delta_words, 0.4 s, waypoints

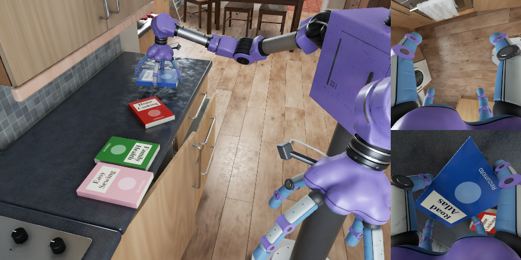R -183 672 1370, -13 99 2, -11 0 -99, 133, tips 0 -79 179, 115 0 177, 0 73 179, -115 0 177. L 206 467 298, -27 95 -18, -36 7 93, 195, tips 0 110 179, 110 0 179, 0 -110 179, -110 0 179. Camera 740, 0 59 81, 100 0 0

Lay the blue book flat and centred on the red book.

R left 9 near 109 cw 25 close 14t500539493i500500500m500446484r500500500 L right 0
